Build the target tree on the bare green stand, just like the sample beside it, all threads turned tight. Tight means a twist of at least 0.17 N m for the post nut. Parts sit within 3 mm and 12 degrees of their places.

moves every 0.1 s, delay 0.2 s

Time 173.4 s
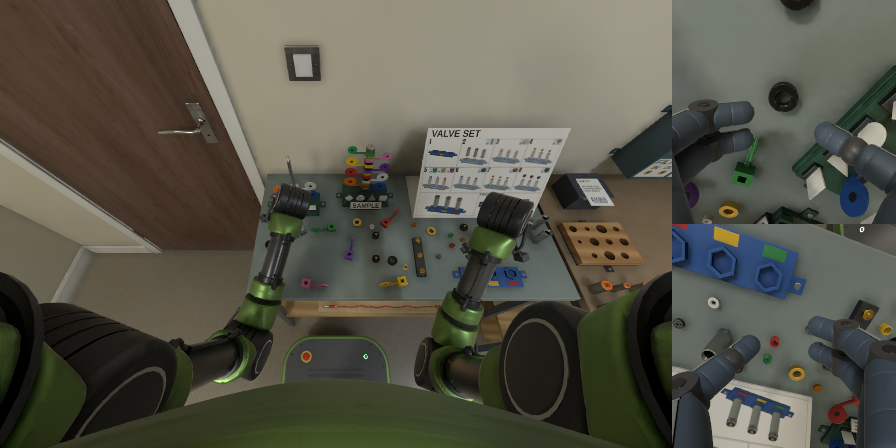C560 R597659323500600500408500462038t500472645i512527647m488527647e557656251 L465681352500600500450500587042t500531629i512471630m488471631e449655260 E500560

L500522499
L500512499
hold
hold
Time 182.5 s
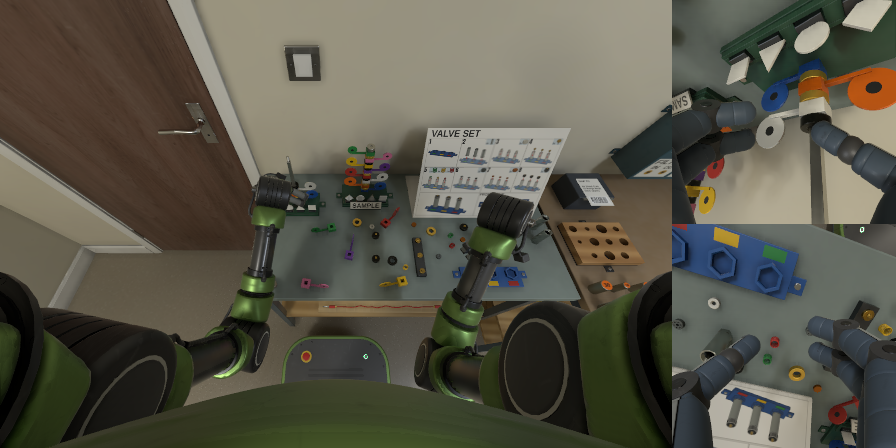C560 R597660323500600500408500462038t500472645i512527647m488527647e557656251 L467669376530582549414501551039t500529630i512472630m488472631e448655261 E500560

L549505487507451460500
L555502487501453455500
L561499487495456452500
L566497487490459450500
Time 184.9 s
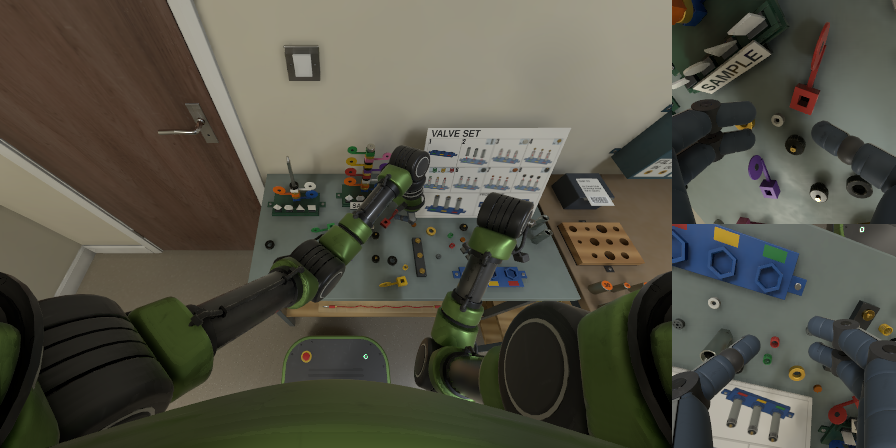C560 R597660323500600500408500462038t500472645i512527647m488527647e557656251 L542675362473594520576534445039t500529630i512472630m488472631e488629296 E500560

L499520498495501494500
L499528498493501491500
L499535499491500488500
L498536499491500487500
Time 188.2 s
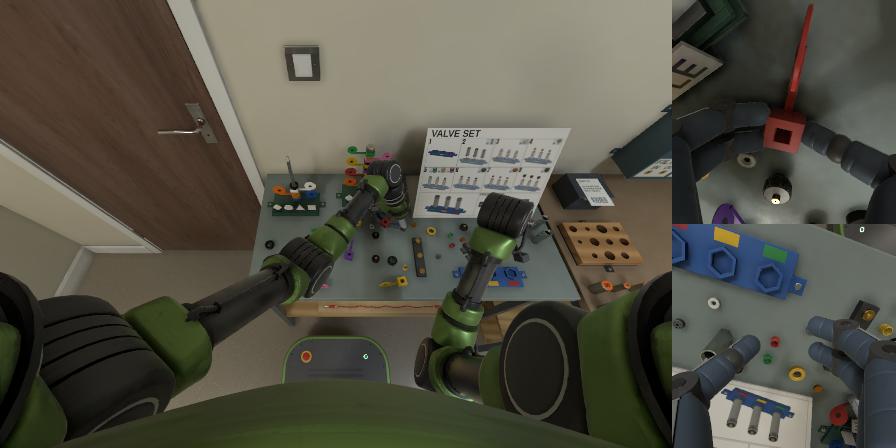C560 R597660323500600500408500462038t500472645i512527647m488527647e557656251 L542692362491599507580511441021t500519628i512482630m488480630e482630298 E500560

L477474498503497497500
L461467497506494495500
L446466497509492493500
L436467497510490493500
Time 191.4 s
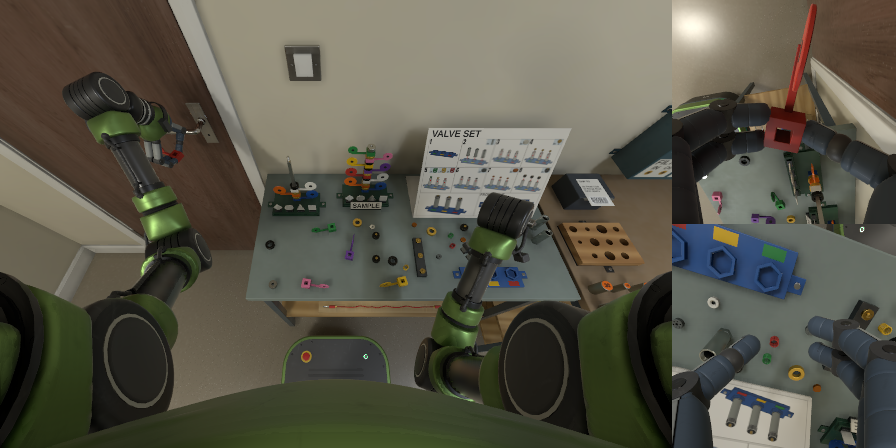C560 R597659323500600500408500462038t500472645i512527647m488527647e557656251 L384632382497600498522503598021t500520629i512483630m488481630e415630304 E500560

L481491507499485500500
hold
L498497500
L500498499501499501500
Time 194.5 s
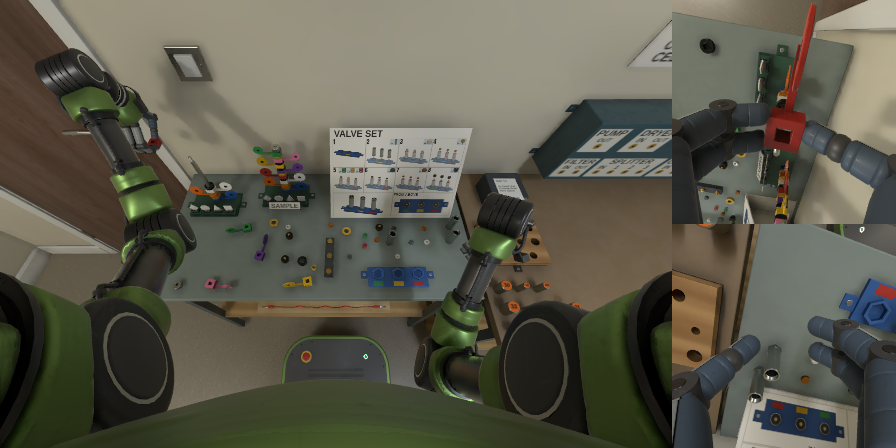C560 R597660322500600500408500462038t500472645i512527647m488527647e554656251 L373627386500600494493506600021t500520629i512482630m488480630e405620310 E500560

B500474500
B500484500
hold
hold
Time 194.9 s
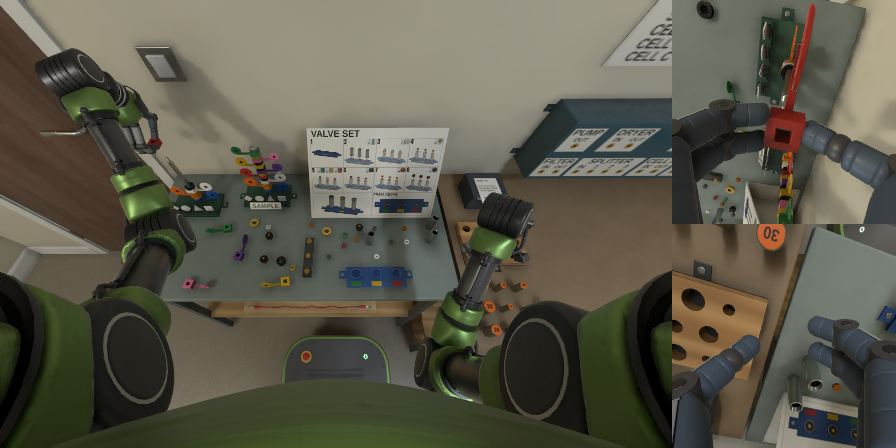C560 R596660323500600500408500462038t500472645i512527647m488527647e556656251 L372627386500600494493506600021t500520629i512482630m488480630e407620310 E500560

L498501499 B500500500
L500503499
L503506499499500500500
L503512499498501500500
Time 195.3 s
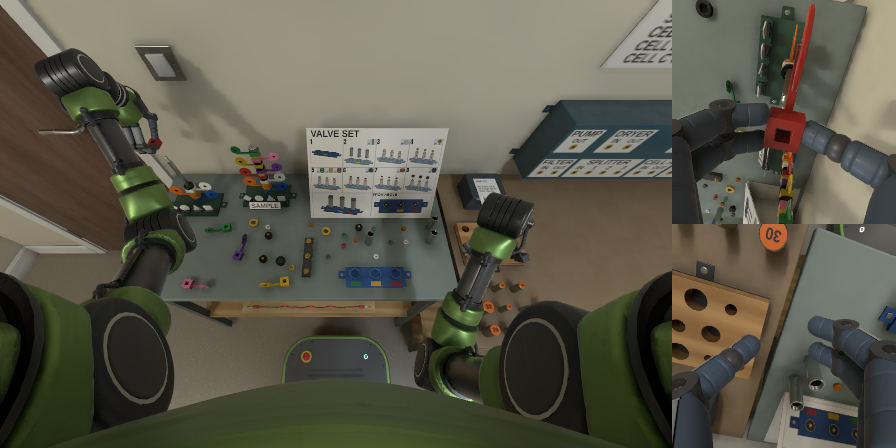C560 R597659322501600500408501462038t500472645i512527647m488527647e558656251 L373628386500600494493506600021t500520629i512482630m488480630e410620310 E500560

L501518499
L499519499498501500500
L499517499
L500516499
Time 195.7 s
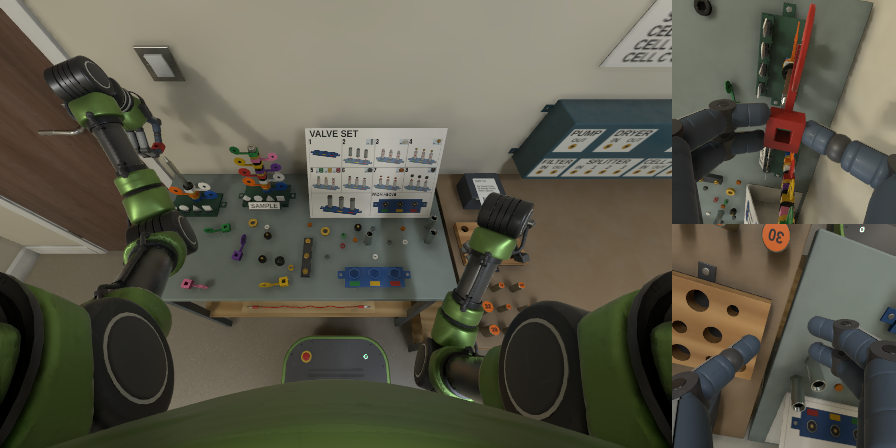C560 R597660322500600500408500462038t500472645i512527647m488527647e557656251 L373632386500600493493507599021t500520629i512482630m488480630e409621309 E500560

L501518499
L502520499
L501522499500499499500
L501523499500499495500
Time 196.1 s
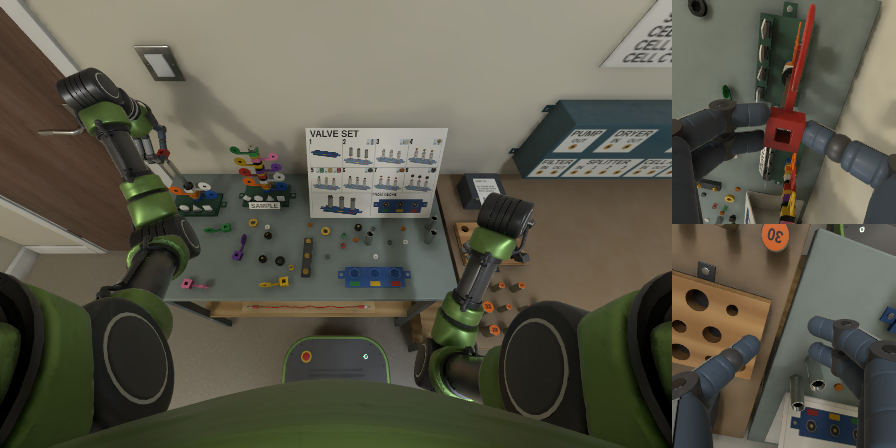C560 R597659322500600500408500462038t500472645i512527647m488527647e557656251 L373638386500600491494509599021t500520629i512482630m488480630e410623308 E500560

L500524499500499490500
L500524500501499485500
L500524500502499480500
L500522500502500478500
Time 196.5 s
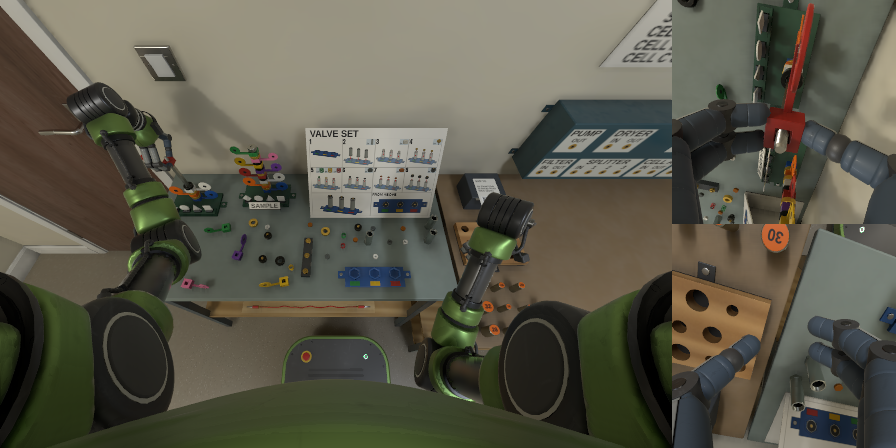C560 R597659323500600500408500462038t500472645i512527647m488527647e557656251 L373646387507599491493509599021t500519629i512482630m488480630e410625306 E500560

L501522499502500477500
L501523499502500476500
L501524499502500477500
L501526499502500481500
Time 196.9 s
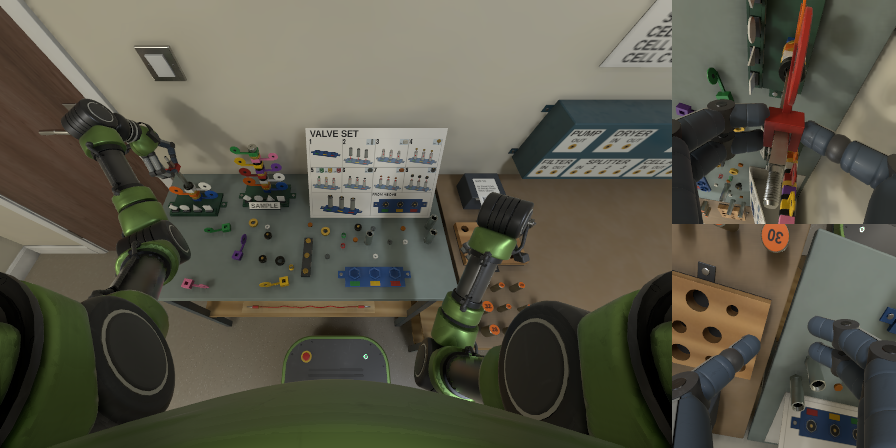C560 R597659323500600500408500462038t500472645i512527647m488527647e557656251 L374653387530595493495509599021t500519628i512482629m488480631e405623305 E500560

L501528499502500487500t500493497m500509495
L501530499501499493500
L501529499
L501525499500499499500
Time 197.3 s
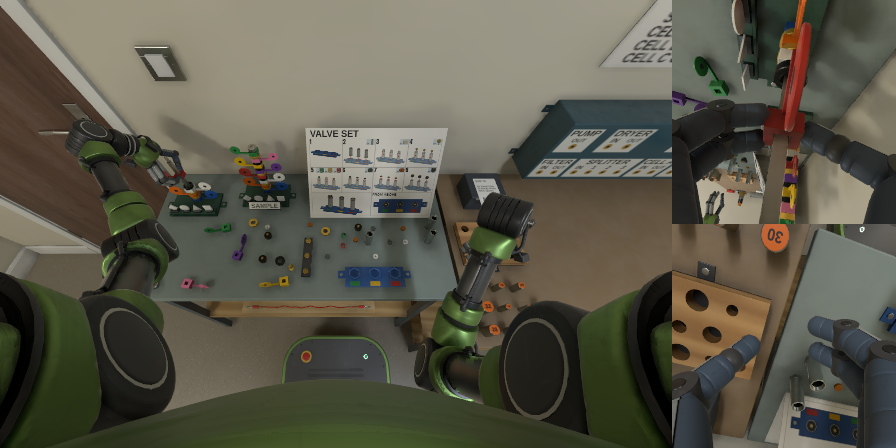C560 R597659323500600500408500462038t500472645i512527647m488527647e557656251 L374662387549587495497508600021t500519628i512481629m488480631e400621304 E500560

L501520500
L501512499
hold
hold
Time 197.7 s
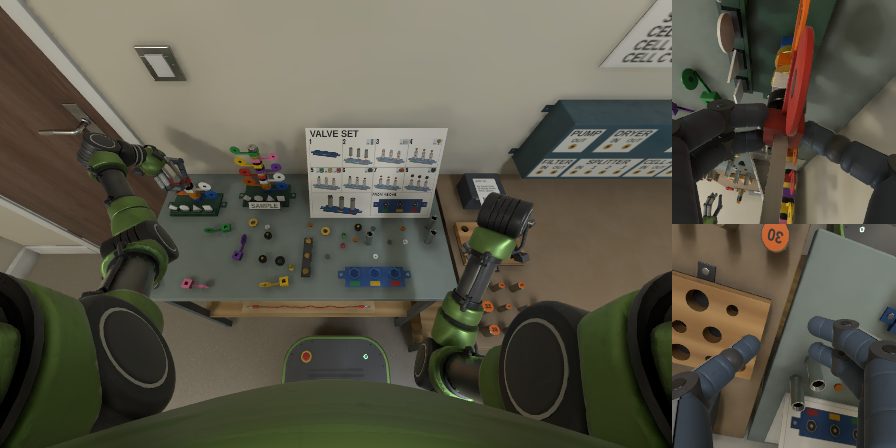C560 R597659323500600500408500462038t500472645i512527647m488527647e557656251 L374669387550586495496508600021t500519628i512481629m488480631e400621303 E500560

hold
Lt500495499i500506499m500507497
L500500500t500498500i500502500m500503499
L500499500t500501500i500499500m500499500
L499497500t500502500i500498500m500498500
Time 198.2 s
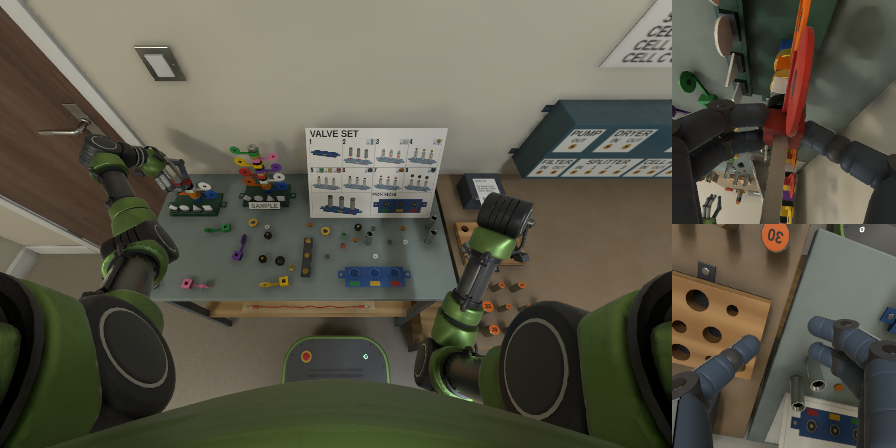C560 R597659323500600500408500462038t500472645i512527647m488527647e557656251 L374670387550586496496507600021t500519628i512481629m488480631e400621303 E500560

L497491500t500503499i500497499m500497499
L495481499500503503500t500504499i500496499m500496499
L500464498502513510500t500509500i500491500m500492499
L509451495505525518500t500508501m500493500
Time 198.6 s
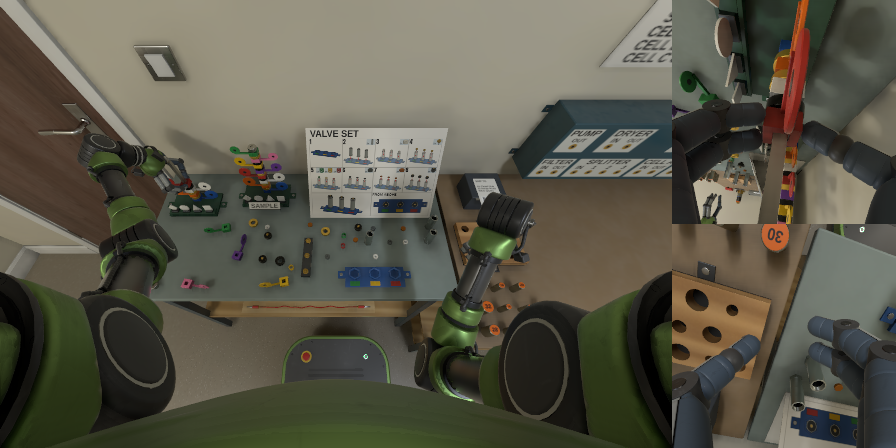C560 R597659323500600500408500462038t500472645i512527647m488527647e557656251 L373669387550586495496508600026t500521628i512478629m488477631e400621303 E500560

L528446492510535524500i500495501m500496500
L546450487515541527500t500503501i500498501
L560459484518542526500
L568467482519540523500
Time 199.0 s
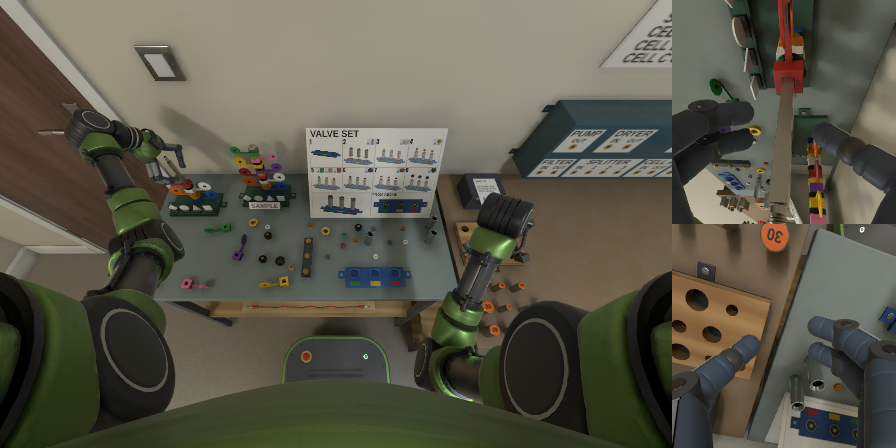C560 R597659323501600500408501462038t500472645i512527647m488527647e558656251 L377655385530595491522502598041t500529629i512471630m488471631e403622305 E500560

L571474481518537519500
L573479481517533515500
L573483481514530511500
L574487481512527508500
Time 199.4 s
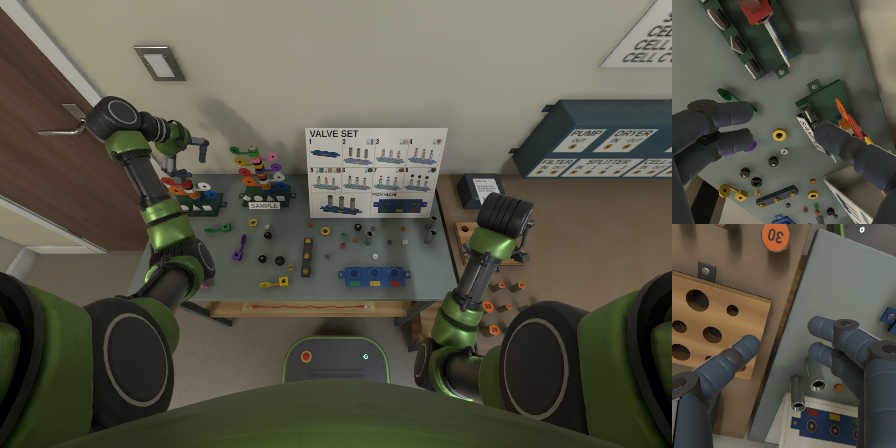C560 R597659323500600500408500462038t500472645i512527647m488527647e557656251 L397644381502600505562495578043t500530629i512470630m488471631e416634300 E500560

L574491481508523504500
L573495481505520502500
L573499481502518500500
L572504481501517500500
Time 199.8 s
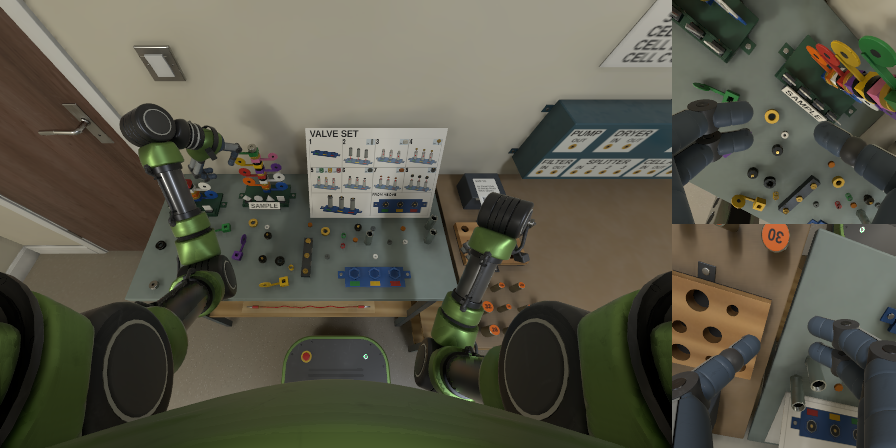C560 R597660323500600500408500462038t500472645i512527647m488527647e557656251 L421640376496598518583493556043t500530629i512470630m488471631e428641293 E500560

L571510480500516499500
L569516479499516499500
L567523479499516499500
L564529478498516500500
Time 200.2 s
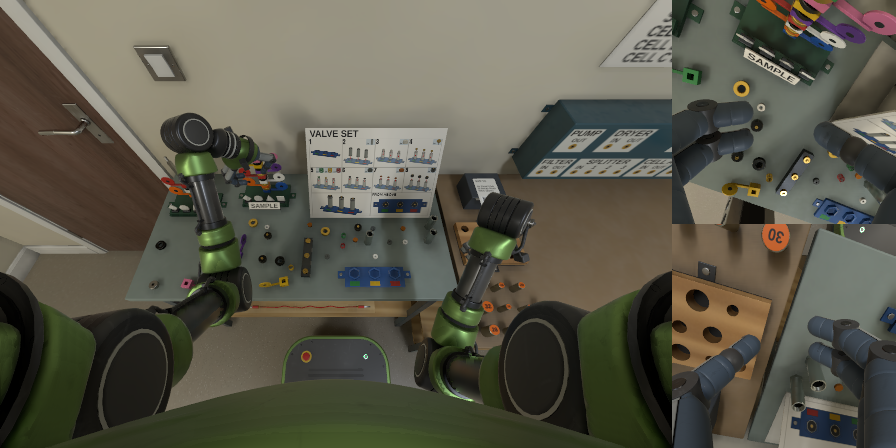C560 R597660323500600500408500462038t500472645i512527647m488527647e557656251 L444642370499598520592493539043t500530629i512470630m488471631e437645289 E500560

L560536478497515500500
L557541479495514500500
L555545479493514501500
L553547480491514502500
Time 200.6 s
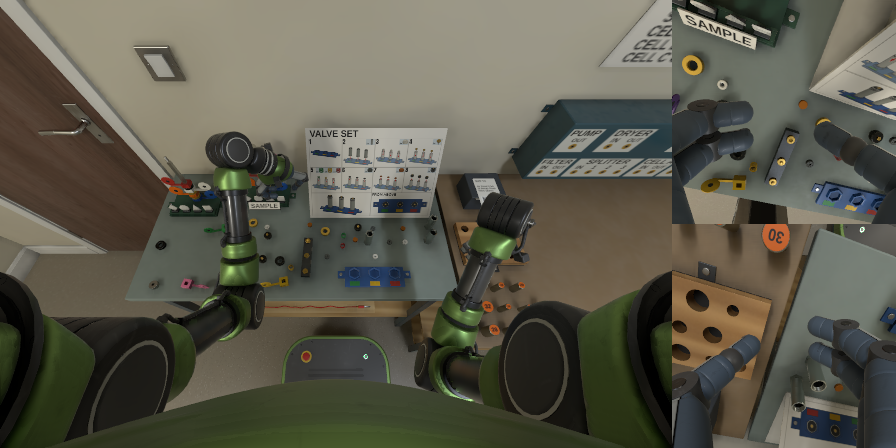C560 R597660323500600500408500462038t500472645i512527647m488527647e557656251 L465652363502598517597494523043t500530629i512470630m488471631e444649282 E500560

L551547480489513503500
L548544481489512503500
L539535484492510502500
L528526488495508501500
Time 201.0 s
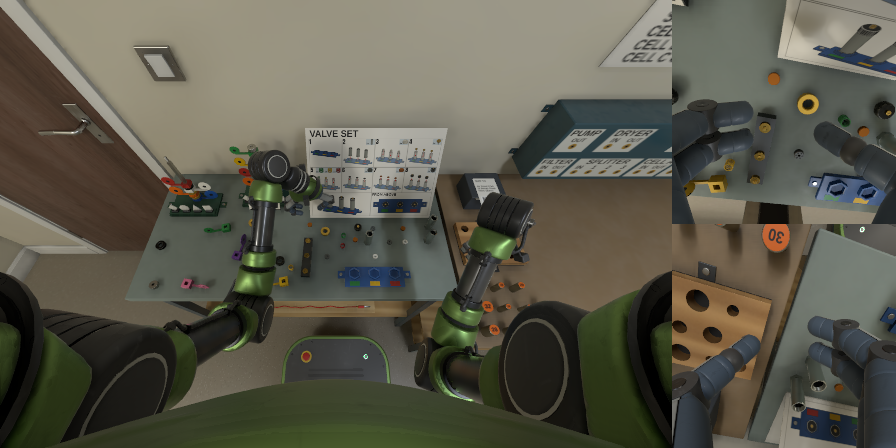C560 R597660323500600500408500462038t500472645i512527647m488527647e557656251 L482667357501600506600498508043t500530629i512470630m488471631e450651276 E500560

L515515493
L507507496499502500500
hold
hold
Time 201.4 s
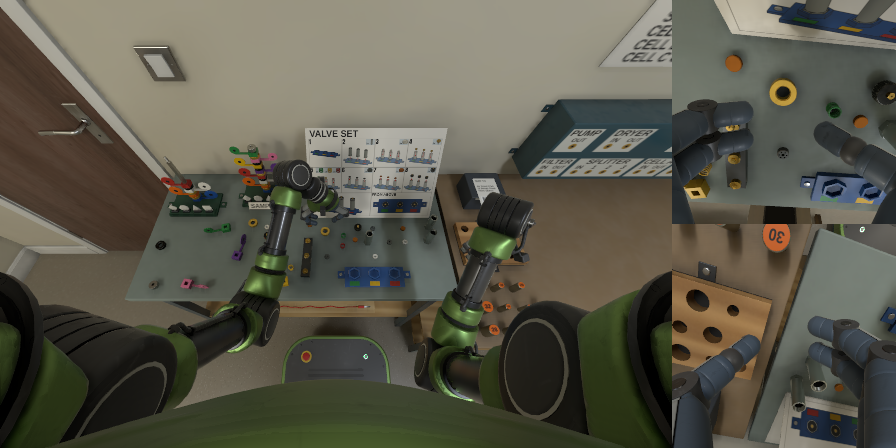C560 R597660323500600500408500462038t500472645i512527647m488527647e557656251 L491675353500600500600500500043t500530629i512470630m488471631e452651275 E500560

hold
hold
hold
L498499499
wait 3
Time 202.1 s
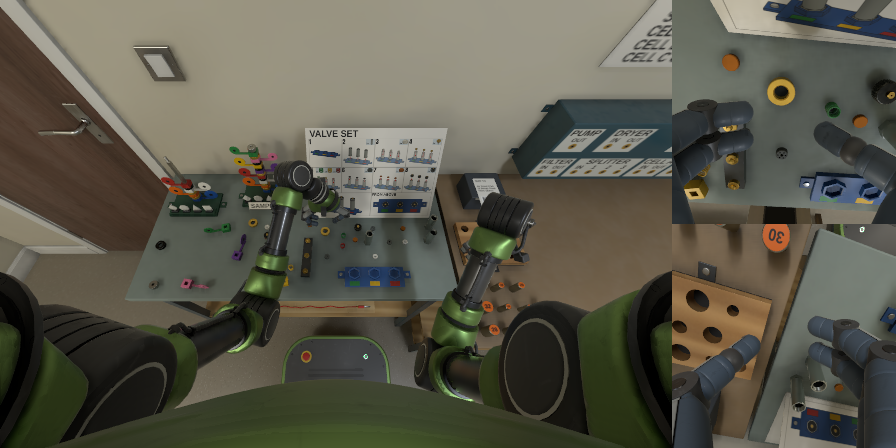C560 R597660323500600500408500462038t500472645i512527647m488527647e557656251 L491676353500600500600500500043t500530629i512470630m488471631e453651275 E500560

hold
L499504500
L499510500
L498520500
L498529500
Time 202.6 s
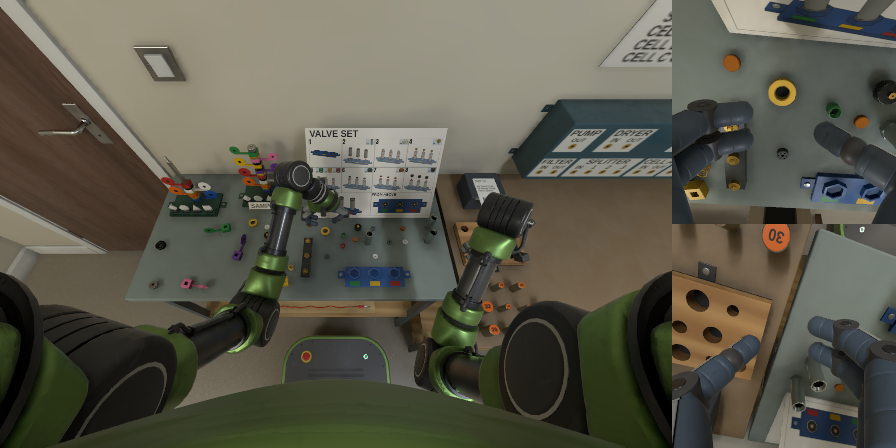C560 R597660323500600500408500462038t500472645i512527647m488527647e557656251 L491676353500600500600500500043t500530629i512470630m488471631e453651275 E500560

L498535500
L498536500
L499530500
L499522499
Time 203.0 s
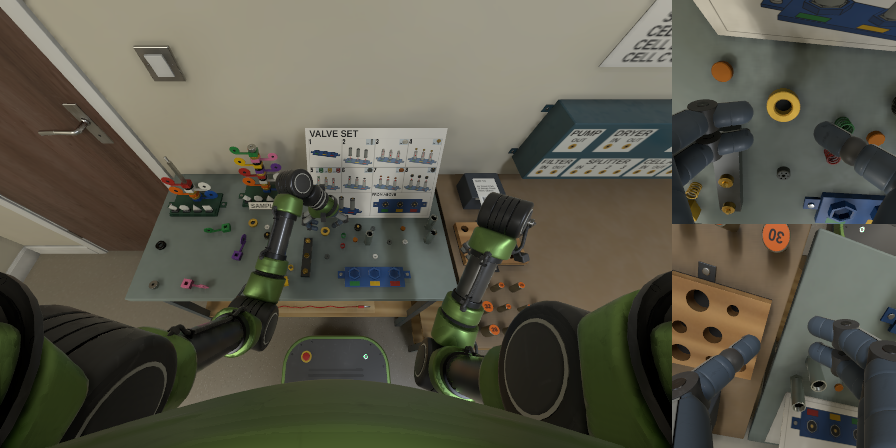C560 R597660323500600500408500462038t500472645i512527647m488527647e557656251 L491686354500600500600500500043t500530629i512470630m488471631e452652273 E500560

L499513499
hold
hold
L500500499
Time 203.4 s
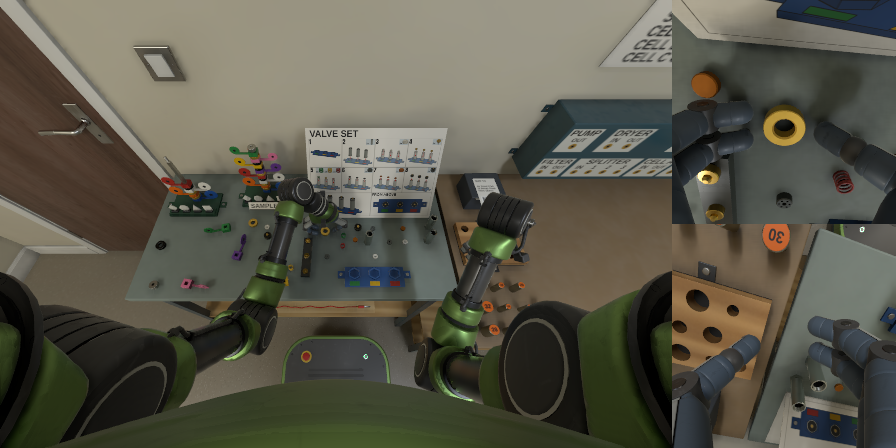C560 R597660323500600500408500462038t500472645i512527647m488527647e557656251 L490693354500600500600500500043t500530629i512470630m488471631e451652271 E500560

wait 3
Lt500496500i500504500m500504500
Li500505500m500505500
Lt500495500m500505500
Lt500496500i500505500m500505500
Lt500496500i500505500m500505500
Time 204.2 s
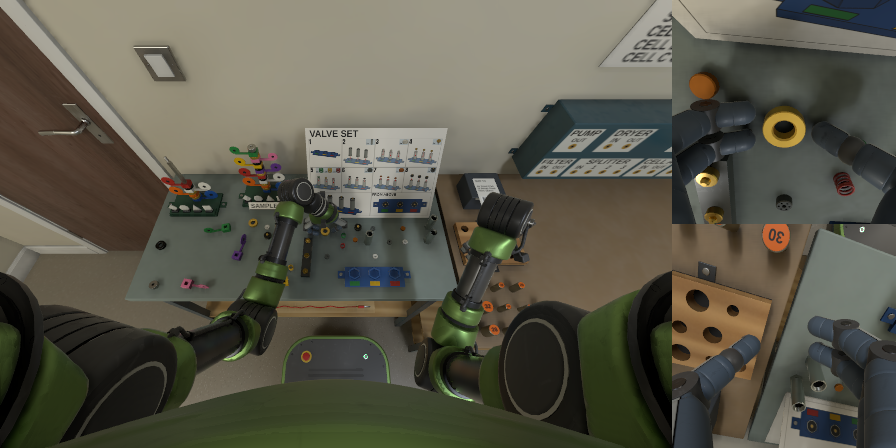C560 R597660323500600500408500462038t500472645i512527647m488527647e557656251 L490693354500600500600500500037t500528629i512473630m488473631e451652271 E500560

Lt500496500i500505500m500505500
Lt500496500i500505500m500505500
Lt500496500i500505500m500505500
Lt500501500i500505500m500499500
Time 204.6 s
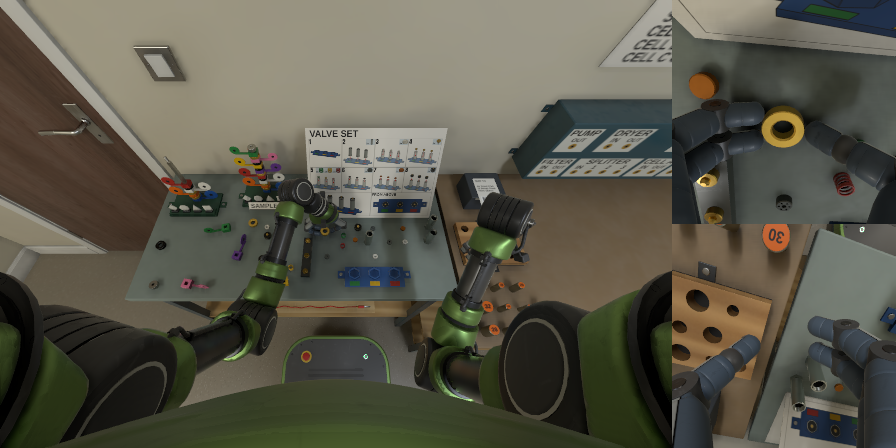C560 R597660323500600500408500462038t500472645i512527647m488527647e557656251 L490693354500600500600500500026t500523629i512479630m488479631e451652271 E500560

Lt500498499i500501499m500501499
Lt500495497i500502498m500504498
Lt500492496i500503497m500506497
L499498499t500494497i500503498m500504498
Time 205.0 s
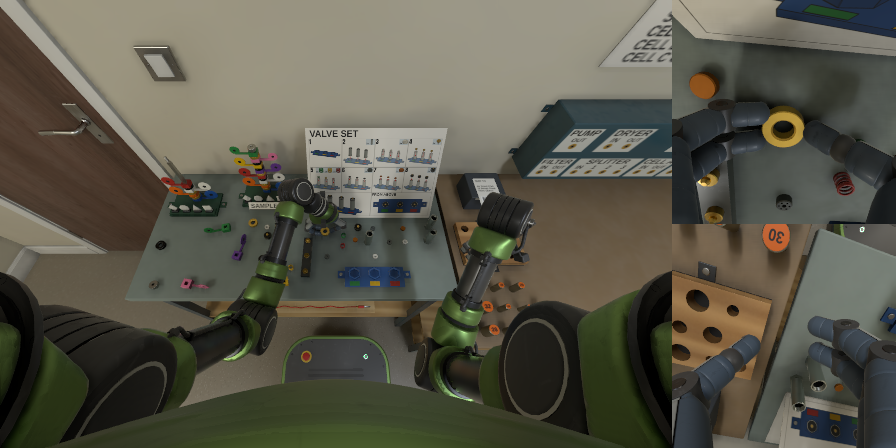C560 R597660323500600500408500462038t500472645i512527647m488527647e557656251 L490693354500600500600500500025t500523629i512482631m488480631e451652271 E500560

L495493500500499500500t500495498m500504498
L489486502500497500500i500504498m500505498
L475478505500493500500
L460472508500490500500
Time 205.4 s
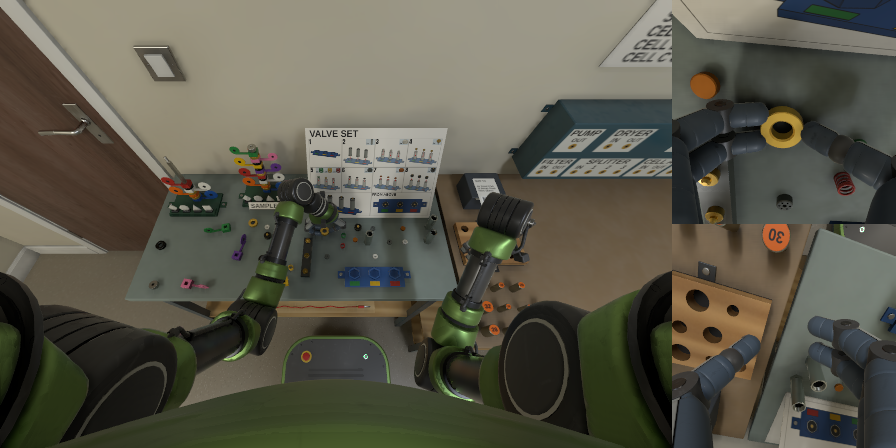C560 R597660323500600500408500462038t500472645i512527647m488527647e557656251 L490692354500600500600500500023t500521628i512481630m488480630e451652271 E500560

L447469511500487500500t500495498i500505498
L439468512500485500500
L435469513500484500500t500494498m500506498
L433471513500483500500t500493498i500506498
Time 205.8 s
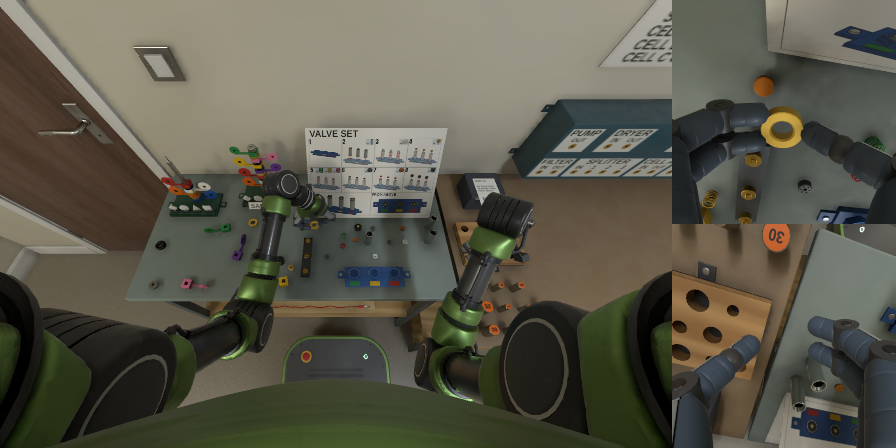C560 R597660323500600500408500462038t500472645i512527647m488527647e557656251 L477684357500600500599500512023t500521628i512481630m488480630e448652273 E500560

L432472514500482501500
L432473514500480501500t500493497
L432473514500478501500i500506497m500507497
L433473514500477500500
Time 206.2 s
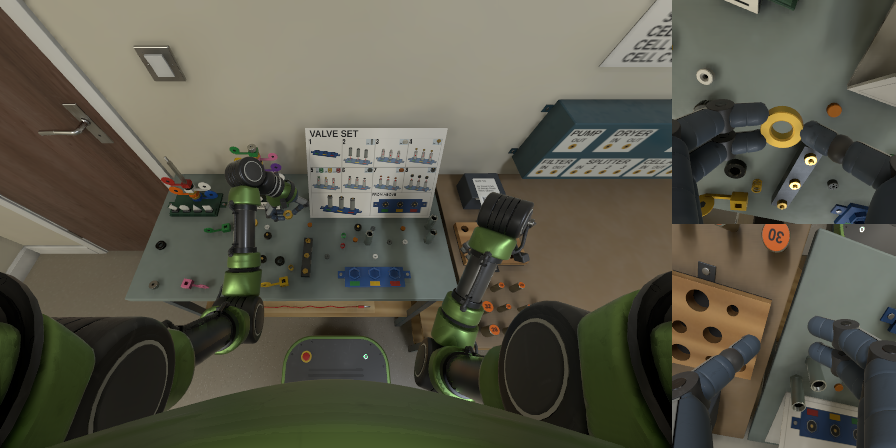C560 R597660323500600500408500462038t500472645i512527647m488527647e557656251 L455674361501600500595499531022t500520628i512481630m488480631e442651277 E500560

L433471515500476500500
L434470516500476501500
L435470516500475501500
L436469516500475501500
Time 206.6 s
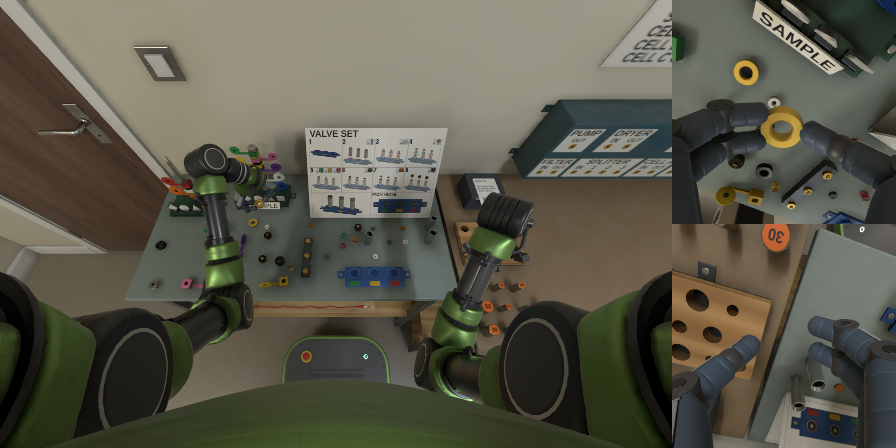C560 R597660323500600500408500462038t500472645i512527647m488527647e557656251 L434665366501600500584499554022t500520628i512481630m488480631e435648283 E500560

L438468517500475501500
L440467517500475501500
L442466518500475501500
L444465519501474500500
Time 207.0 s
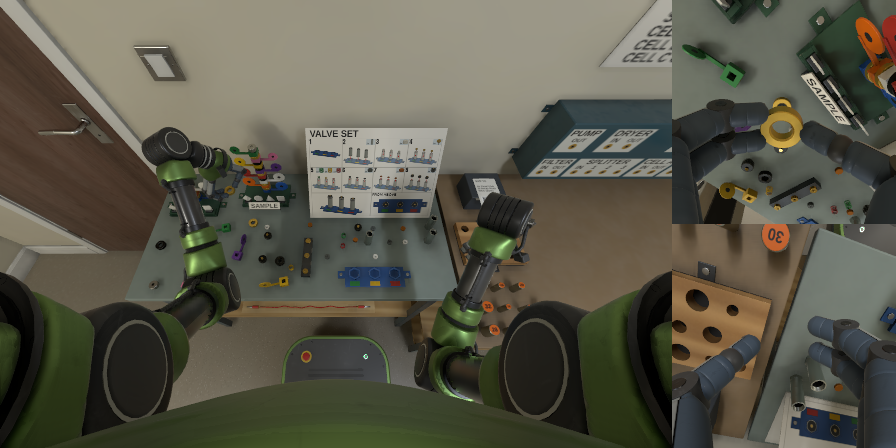C560 R597660323500600500408500462038t500472645i512527647m488527647e557656251 L416657371501600500568500573022t500520628i512481630m488480631e429644288 E500560

L446464519501474500500
L448464519500475501500
L451465519500475501500
L454468519500475501500
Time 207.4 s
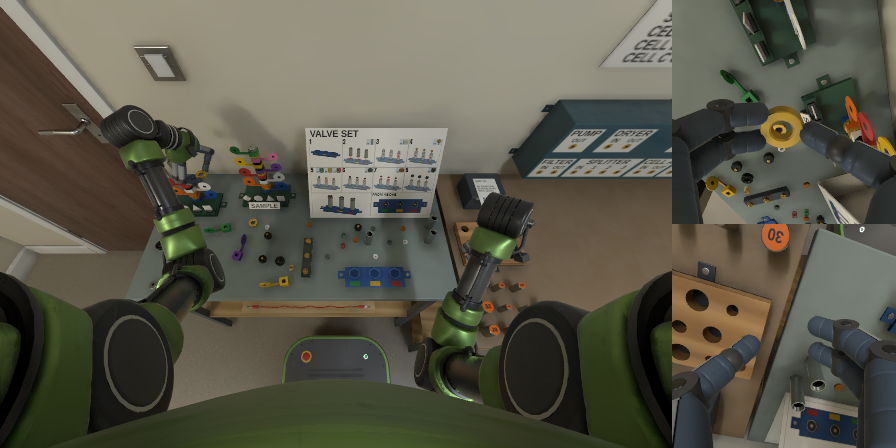C560 R597660323500600500408500462038t500472645i512527647m488527647e557656251 L397646377501600500545500589022t500520628i512481630m488480631e420637296 E500560

L459474517501475501500
L463480515501477501500
L473490511501482501500
L482498507500488501500
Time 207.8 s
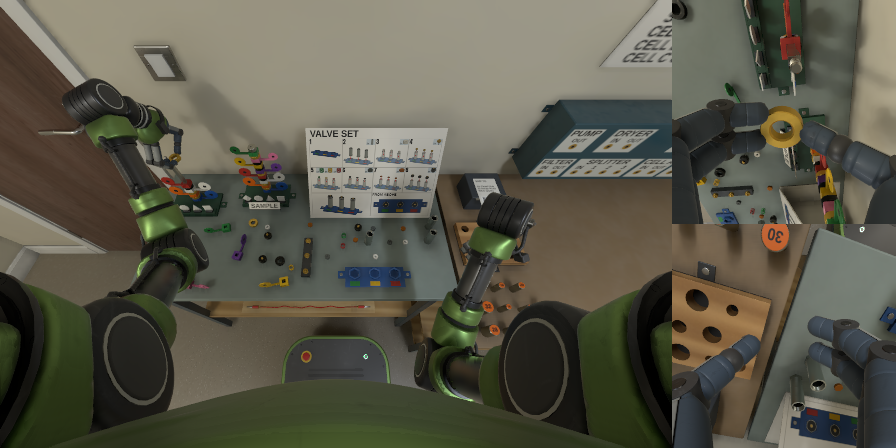C560 R597659323500600500408500462038t500472645i512527647m488527647e557656251 L382636384501600499518500598022t500520628i512481630m488480631e413628304 E500560

L491502503500493500500
hold
Lt500494498
hold
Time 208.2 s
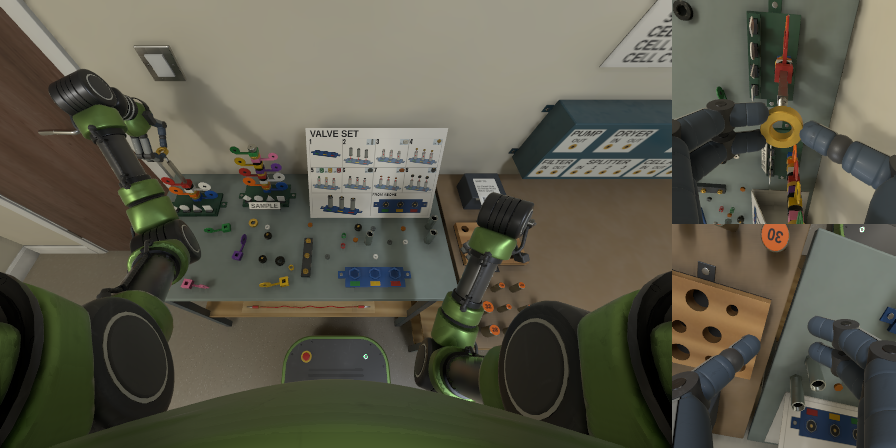C560 R597659322500600500408500462038t500472645i512527647m488527647e557656251 L374635387501600500501500600022t500520628i512481630m488480631e410625306 E500560

hold
hold
hold
L502498499
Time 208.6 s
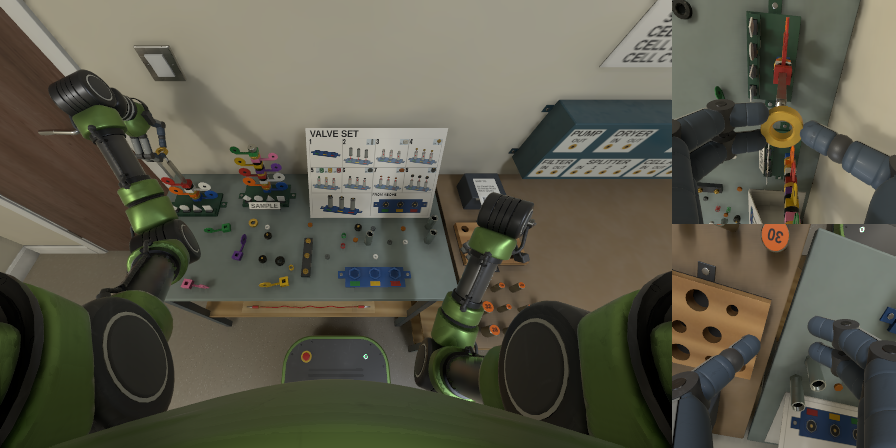C560 R597659323500600500408500462038t500472645i512527647m488527647e557656251 L374635387501600500500500600022t500520629i512481630m488480631e410625306 E500560

hold
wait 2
L500501498501500501500
L499505497
L499511497
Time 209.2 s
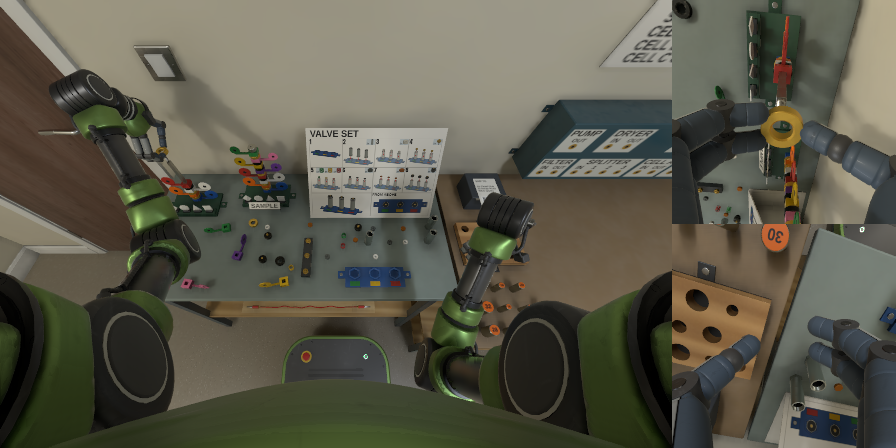C560 R597659323500600500408500462038t500472645i512527647m488527647e557656251 L374634387500600500500500600022t500520629i512481630m488480631e410625306 E500560

L499517498
L500521499
L500523499500499499500
L500523499500499493500
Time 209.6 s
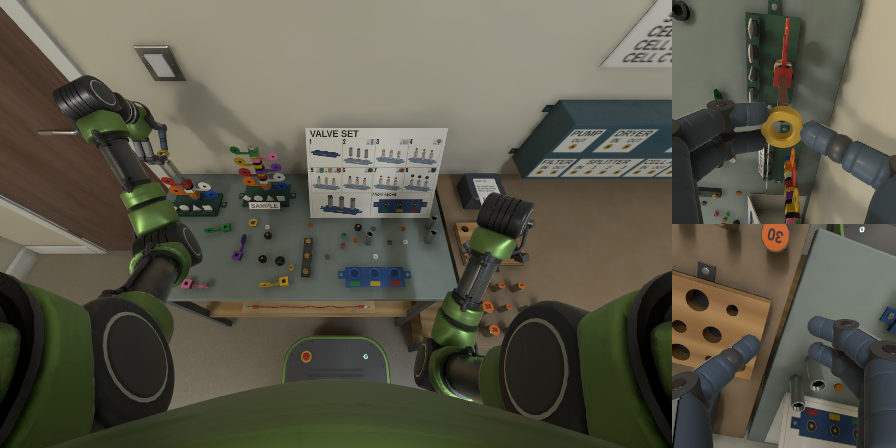C560 R597659323500600500408500462038t500472645i512527647m488527647e557656251 L373638387500600500500500600022t500520629i512481630m488480631e411627305 E500560

L500524499500500486500
L500524499500500480500
L500523499500500478500
L501523499500500476500
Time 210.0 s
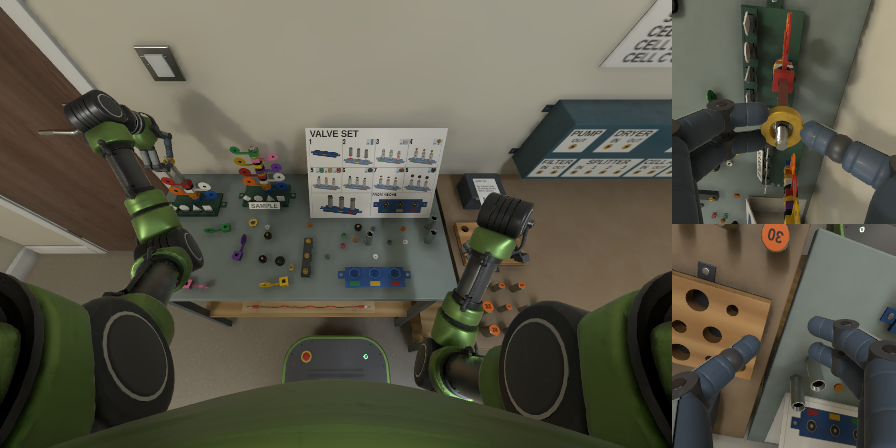C560 R597660323500600500408500462038t500472645i512527647m488527647e557656251 L373645387506600500499500600022t500520629i512481630m488480631e410628303 E500560

L501523499501500476500
L501523499501500476500
L502524499501500479500
L502526499500500485500
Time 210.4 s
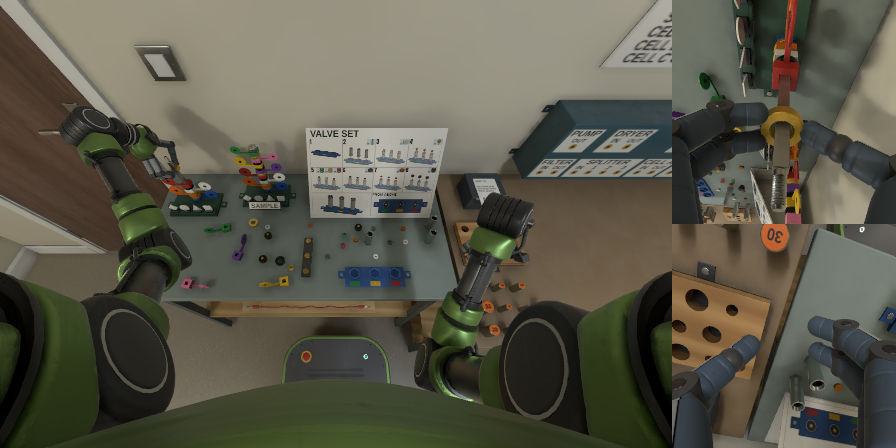C560 R597659323500600500408500462038t500472645i512527647m488527647e558656251 L374653387531595500500500600022t500520629i512481630m488480631e405626302 E500560

L502527499i500507497
L502524499
L502519499
L502512500
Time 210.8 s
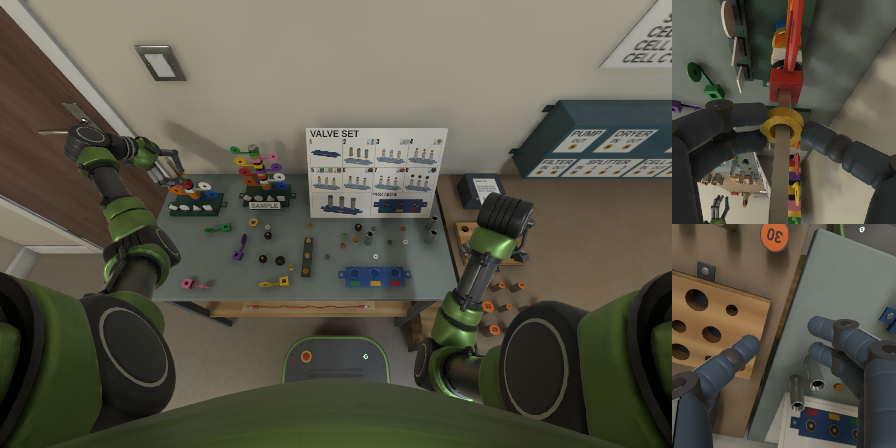C560 R597659323500600500408500462038t500472645i512527647m488527647e558656251 L374661387549587500500500600022t500520629i512480630m488481631e401623302 E500560

hold
hold
hold
L502499499t500496499i500506498m500505498
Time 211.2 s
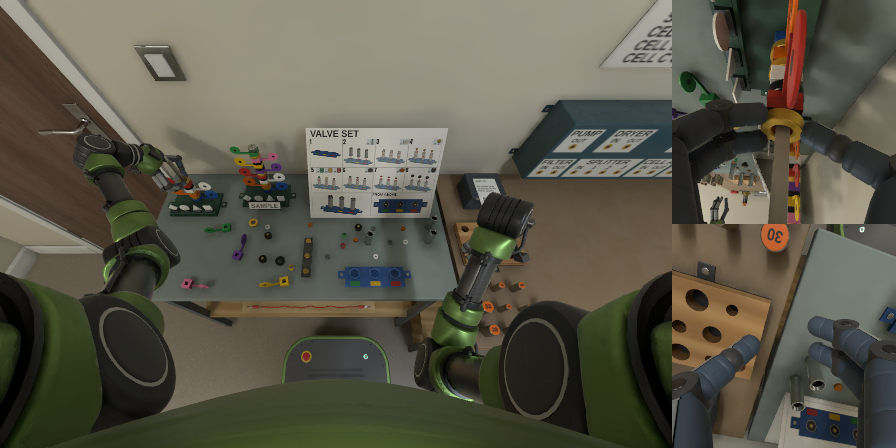C560 R597659323500600500408500462038t500472645i512527647m488527647e558656251 L374666387550587500500500600022t500520629i512480630m488481631e400623301 E500560

L501498499t500499499i500502499m500502499
Lt500501500i500499500m500499500
L500496499t500502500i500498500m500498500
L497491498500499500500t500503500i500496500m500496500
L492485495501498500500t500504500i500495500m500495500
